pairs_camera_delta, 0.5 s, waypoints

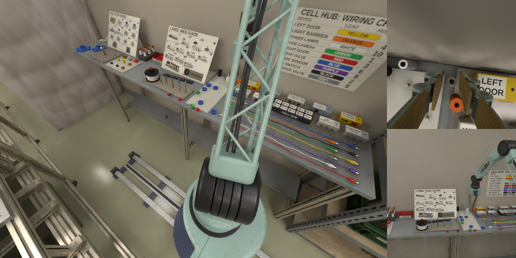R 327 -381 1014, 15 45 88, 82 44 -36, 34. Base. Camera 612, 0 -63 -77

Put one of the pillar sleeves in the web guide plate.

position x=+0 y=+9 z=+10 rotation rx=+0.2 ry=+0.0 rz=+0.0 | base forward=+0 left=+0 turn_left=+0.0
